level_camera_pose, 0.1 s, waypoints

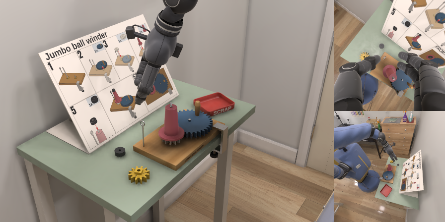R -68 452 870, -35 92 17, 11 -14 99, 45, tips 0 -35 177, 15 33 178, -15 33 178. Base. Camera 651, -1 51 86, 100 1 0
R483613467465592517511486599045t500500500i500500500m500500500 B500500500

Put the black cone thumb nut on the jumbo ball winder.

R468623465483598507469488594046t500499500m500500501 B500500501
